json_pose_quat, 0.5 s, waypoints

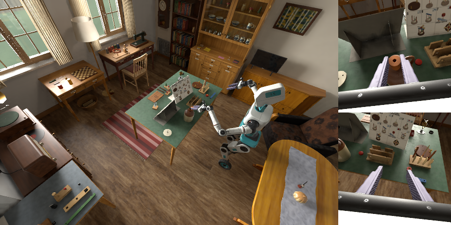R 495 -203 413, 75 6 -66, 9 -100 0, 66. L 730 287 260, 80 -9 -60, -11 -99 0, 31. Base. Camera 307 1494 1589, 35 -54 -76, -80 -60 6
{"right": {"position": [0.495, -0.203, 0.413], "rotation": [0.018, -0.910, -0.039, -0.413], "gripper": 0.066}, "left": {"position": [0.730, 0.287, 0.260], "rotation": [0.025, 0.893, -0.050, 0.447], "gripper": 0.031}, "base": [0.000, 0.000, 0.000]}

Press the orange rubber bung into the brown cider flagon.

{"right": {"position": [0.495, -0.202, 0.413]}, "left": {"position": [0.759, 0.284, 0.249], "rotation": [0.024, 0.892, -0.050, 0.449], "gripper": 0.000}}
